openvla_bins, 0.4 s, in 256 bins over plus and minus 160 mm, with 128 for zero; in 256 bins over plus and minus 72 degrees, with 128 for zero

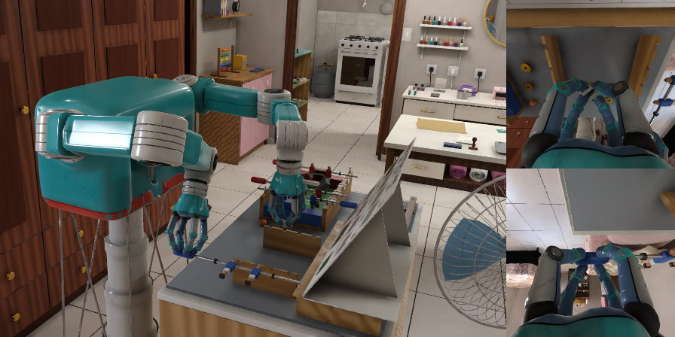R -160 186 1202, -17 97 -18, 46 -8 -88, 21, tips 0 -19 121, 20 0 123, 0 16 123, -15 0 122. L 81 125 1268, -3 94 33, 38 31 -87, 14, tips 0 14 123, 14 0 123, 0 -13 123, -14 0 123. Base. Camera 675, 4 -94 -33

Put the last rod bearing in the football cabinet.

128 128 128 128 128 128 13 128 128 128 128 128 128 128 128 128 128 128 128 135 100 196 126 104 119 0 128 128 128 128 128 128 128 128 128 128 128 128 128 128 128
